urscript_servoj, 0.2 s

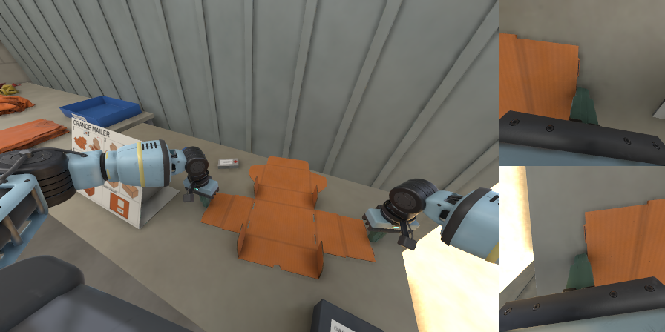R joints 108 43 -99 84 84 -75 31, 562 -285 12, 0 -1 -100, -20 98 -1, 0. L joints 108 49 -100 92 83 -74 39, 533 297 12, 0 0 -100, 10 100 0, 0. Torso joints 400. Base. Camera 197 24 535, 73 22 -64, 28 -96 0
servoj([1.8912, 0.7549, -1.7322, 1.4702, 1.4728, -1.3022, 0.5426]) # right
rq_move(255) # right
servoj([1.8931, 0.8511, -1.7462, 1.6057, 1.4547, -1.2837, 0.6808]) # left
rq_move(255) # left
set_torso([0.400])
set_base([0.000, 0.000, 0.0000])

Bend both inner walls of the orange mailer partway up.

servoj([1.8940, 0.7496, -1.7295, 1.4777, 1.4737, -1.3071, 0.5525]) # right
servoj([1.8953, 0.8469, -1.7426, 1.6108, 1.4562, -1.2875, 0.6881]) # left
